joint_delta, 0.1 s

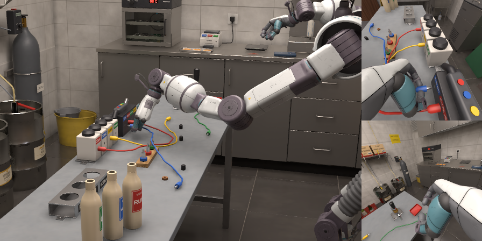R joints 97 99 -62 137 58 -60 110, 591 -426 1187, 49 42 -76, 66 -75 1, 14, tips 24 34 133, 26 82 135, 9 54 93. L joints 75 15 -33 63 8 -98 141, 952 264 838, 52 -14 -84, 36 -86 37, 4, tips 23 -40 133, 27 -71 135, 9 -57 77. Torso joints 464. Base. Camera -308 2312 1586, 43 -86 -28, -89 -45 1

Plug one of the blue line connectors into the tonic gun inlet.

R500500500500500500500501i500501500m500500500 L501500500498500501499496t503490496i501508496m500500500
